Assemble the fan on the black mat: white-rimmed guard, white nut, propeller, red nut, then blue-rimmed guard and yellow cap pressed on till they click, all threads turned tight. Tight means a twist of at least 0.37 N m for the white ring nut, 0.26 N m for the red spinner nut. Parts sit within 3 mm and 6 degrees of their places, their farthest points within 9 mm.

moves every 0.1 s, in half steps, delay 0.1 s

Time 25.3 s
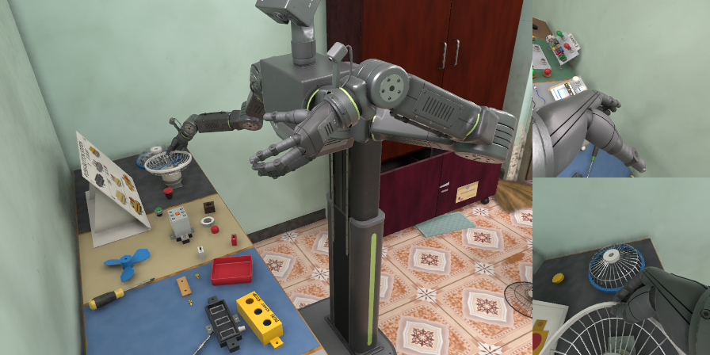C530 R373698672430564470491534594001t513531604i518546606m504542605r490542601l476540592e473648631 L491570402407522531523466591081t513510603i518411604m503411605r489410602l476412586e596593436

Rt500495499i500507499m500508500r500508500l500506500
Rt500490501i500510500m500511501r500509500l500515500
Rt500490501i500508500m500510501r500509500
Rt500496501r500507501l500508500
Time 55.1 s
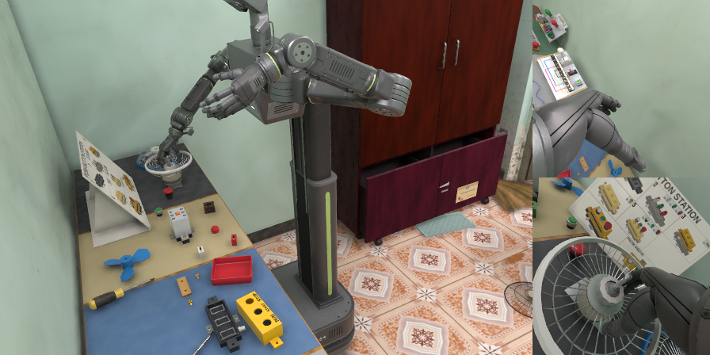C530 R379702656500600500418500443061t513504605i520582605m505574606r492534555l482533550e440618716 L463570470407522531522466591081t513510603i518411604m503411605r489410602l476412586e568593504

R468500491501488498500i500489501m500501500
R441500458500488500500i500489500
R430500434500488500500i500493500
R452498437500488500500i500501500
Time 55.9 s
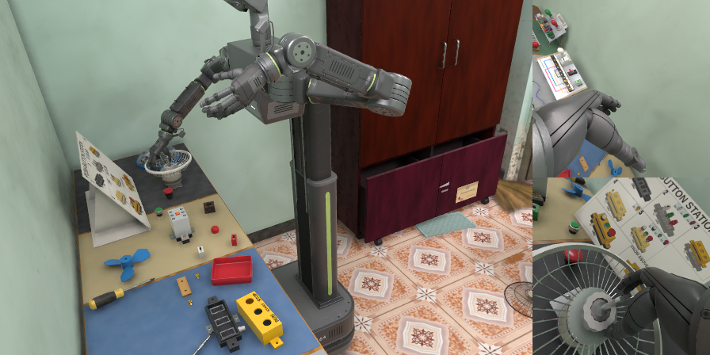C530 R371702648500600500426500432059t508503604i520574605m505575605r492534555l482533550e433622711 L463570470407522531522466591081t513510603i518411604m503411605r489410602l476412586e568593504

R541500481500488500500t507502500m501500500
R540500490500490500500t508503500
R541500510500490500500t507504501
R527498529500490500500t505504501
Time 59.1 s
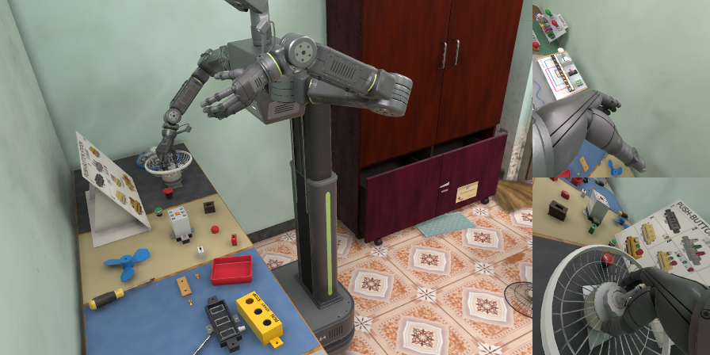C530 R378702651500600500462500408060t515505605i521578605m505577605r492534555l482533550e430615713 L464570470407522531522466591081t513510603i518411604m503411605r489410602l476412586e568593504

R474500545500488500500i499494501
R480500539500490500500i498491501m500499500
R478502500500490500500i499489501
R477500454500488500500i499486501
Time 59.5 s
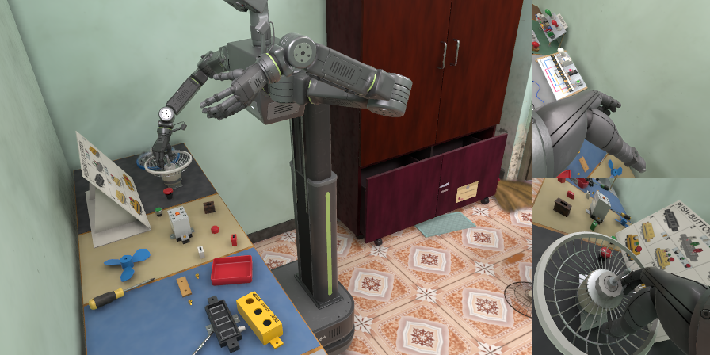C530 R373702657500600500468500405061t514504605i519582605m505574605r492534555l482533550e430616712 L464570470407522531522466591081t513510603i518411604m503411605r489410602l476412586e568593504

R480500416500488500500t497500499i500489500
R485500408500488500500i500497500
R504500441500488500500t498504500i501503500
R523502482500488500500t500501500i501505500m500504501
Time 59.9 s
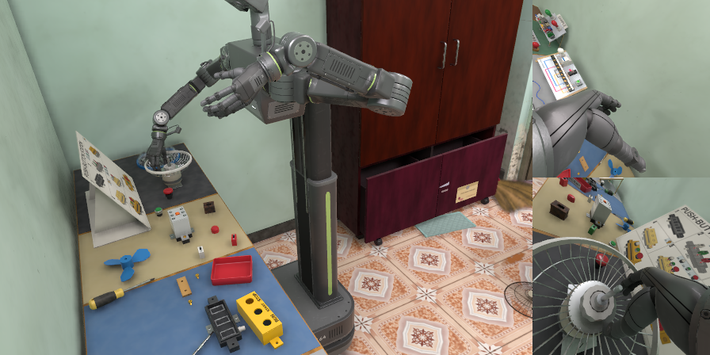C530 R370702645501600500474500403053t512504604i519569605m505570604r492534555l482533550e427624707 L464569471407522531522466591081t513510603i518411604m503411605r489410602l476412586e568593504

R537502509500488500500i501504500m500507501
R543504518500488500500t504502501i500503500m500507501
R546504513500488500500t507501501m501505501
R542502505500488500500t508502501m501502501
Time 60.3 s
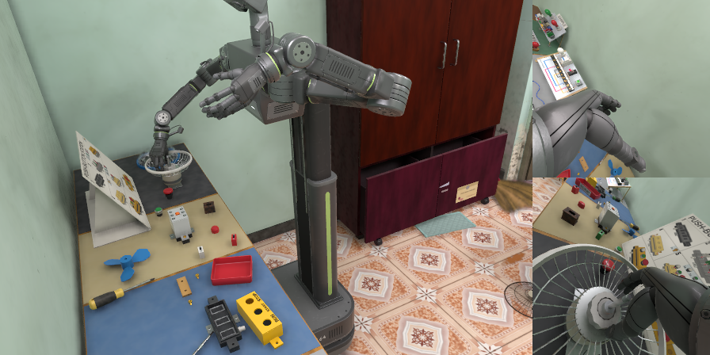C530 R375702645500600500481500402060t507502604i520574605m505576605r492534555l482533550e428624708 L463570470407522531522466591081t513510603i518411604m503411605r489410602l476412586e568593504

R526502512501488498500t509503501
R510504518501490498500t508505501m500499500
R500504519m500498500
Rt499502500
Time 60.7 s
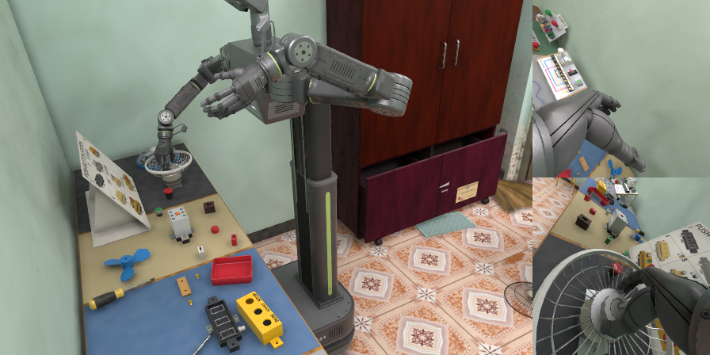C530 R379702647500600500487500401059t516504605i520575605m505577605r492534555l482533550e429622710 L464570470407522531522466591081t513510603i518411604m503411605r489410602l476412586e568593504

Rt497499500m500498500
Rt497501500i500498500m500497500
Rt498504500
Rt499513499i500493500m500494499r500500498l500500498
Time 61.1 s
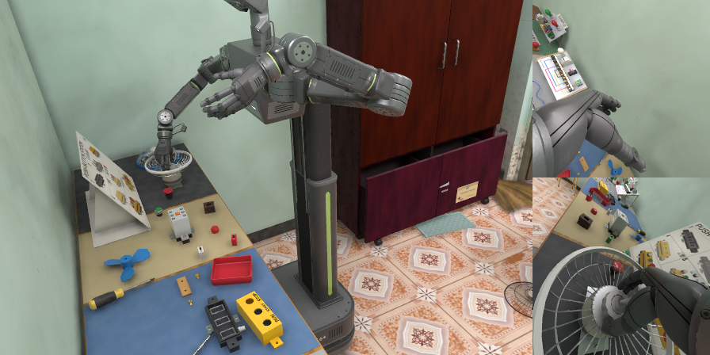C530 R378703648500600500488500401056t514505605i520574605m505574605r492534555l482533550e429622710 L464570470407522531522466591081t513510603i518411604m503411605r489410602l476412586e568593504

Rt501523497i499489500m500490499
Rt501519497i499489499m500490498r500500497l501500498
Rt502526494i499487499m500488498l501500498
Rt502529492i499485498m500486497r500500498
Rt502532490i499482497m499483496r500500498l500500498
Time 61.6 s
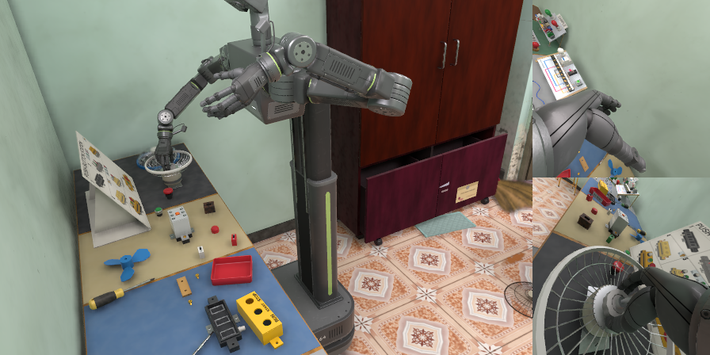C530 R378703649500600500488500401042t513513605i520568605m505569605r492534552l483533547e429622710 L464570470407522531522466591081t513510603i518411604m503411605r489410602l476412586e568593504

Rt502533490m499483496r500500498l500500498
Rr499500498
Rr499500498l500500498
hold
Rt502533489r500501498l500501499
R500500500500514500500
R500500500500538500500
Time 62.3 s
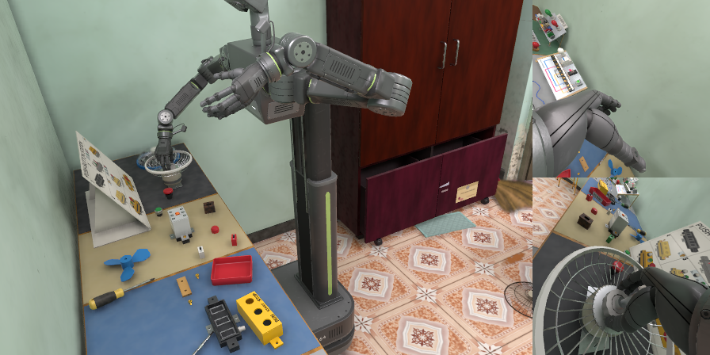C530 R378703649500600500488500401041t513513605i520567606m504567605r491534549l482533544e429622710 L464570470407522531522466591081t513510603i518411604m503411605r489410602l476412586e568593504

R499500502500558500500
R499500502500570500500r500501499l500501499
R499500502500574500500
R500500500499574502500
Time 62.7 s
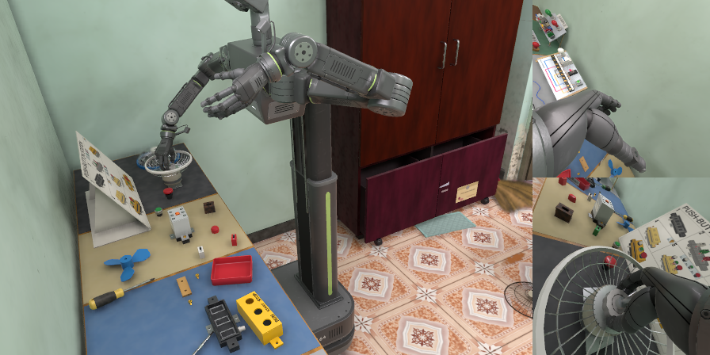C530 R379703649501600501462501408041t512514604i521567606m505568605r492535548l482534544e430617712 L464570470407521531522466591081t513510603i518411604m503411605r489410602l476412586e568593504

R500500500497574501500t505532489i497482496r500501499
R498500499499576502500t508532489
R496498502499568502500t512533490
R494498506501556503500t516533490i497484497m499482495
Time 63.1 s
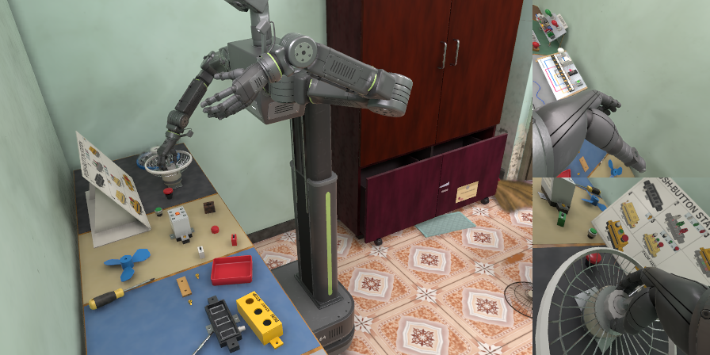C530 R379703648501600500428501431040t504514604i521565605m506568605r492536547l482535543e434618713 L464570470407522531522466591081t513510603i518411604m503411605r489410602l476412586e568593504

R501500503500482500500t519533490
Rt520533490i495485497
Rt521534489
R502500501
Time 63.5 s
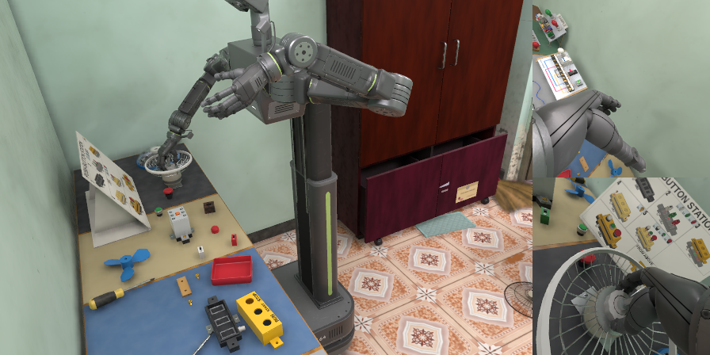C530 R379703648501600500425500434040t506513604i522565605m505568605r492536547l482535543e434619713 L464570470407522531522466591081t513510603i518411604m503411605r489410602l476412586e568593504

hold
R503500499500506500500
R503500499500516500500t516534488i496483496
R503500499500518500500
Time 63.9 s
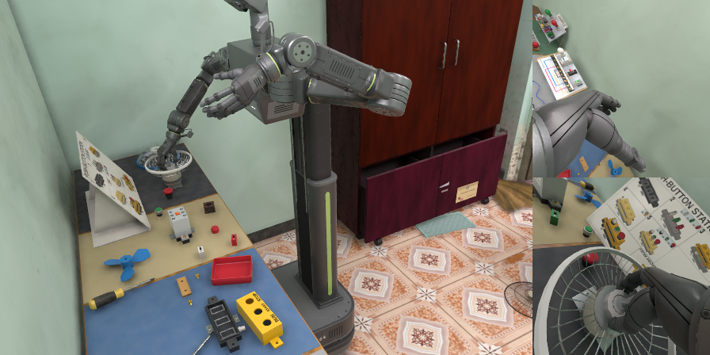C530 R379703648501600500427500431041t509513604i521566605m505568605r492536547l482535543e433618713 L464570470407522531522466591081t513510603i518411604m503411605r489410602l476412586e568593504

R503500499500516500500
Rt518534488i496482496
hold
hold
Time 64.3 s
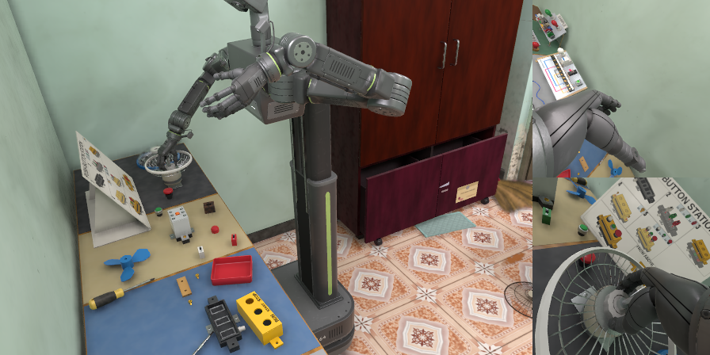C530 R379703648501600500423500436041t508513604i521566605m506568605r492536547l482535543e435620713 L464570470407522531522466591081t513510603i518411604m503411605r489410602l476412586e568593504

hold
R500500500501494498500t512520496i497490498m499490498
R499500502500486500500t501502500i500499500m500499500
R499500502500488500500t500499500i500501500m500501500
Rt500499500i500502500m500501500
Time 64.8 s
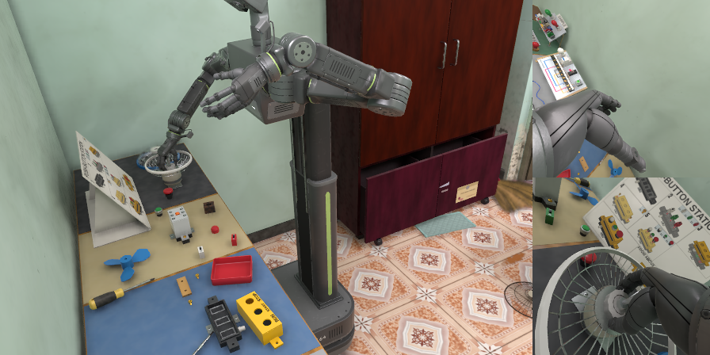C530 R379703648501600500426501433042t508513604i521566605m505569605r492536547l482535543e434618713 L464570470407522531522466591081t513510603i518411604m503411605r489410602l476412586e568593504

Rt500498500i500502500m500502500
Rt501498500i500503500m500502500
Rt502491500i499508500m500508500r500500501l500499502
Rt503493500i499506500m500510500r500500503l500499504
